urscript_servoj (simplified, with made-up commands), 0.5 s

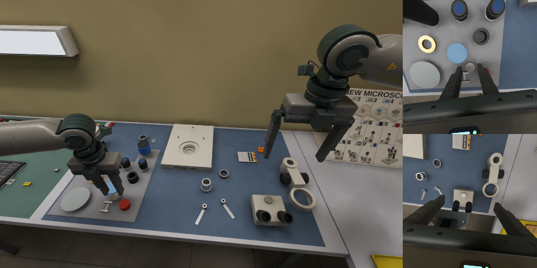R joints 102 46 -83 124 -74 98 -101, 480 -206 230, 0 0 -100, 0 -100 0, 128. L joints 89 67 -99 132 83 -82 71, 438 332 45, 0 0 -100, 10 -100 0, 39. Torso joints 600. Base. Camera 139 8 580, 75 7 -66, 9 -100 0
right: servoj([1.7869, 0.8074, -1.4537, 2.1555, -1.2937, 1.7123, -1.7644])
right: rq_move(0)
left: servoj([1.5534, 1.1711, -1.7351, 2.3065, 1.4407, -1.4388, 1.2437])
left: rq_move(177)
set_torso([0.600])
set_base([0.000, 0.000, 0.0000])

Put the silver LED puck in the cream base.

left: servoj([1.5100, 1.1607, -1.7535, 2.2930, 1.3909, -1.4080, 1.2496])
set_base([0.000, 0.000, 0.0003])
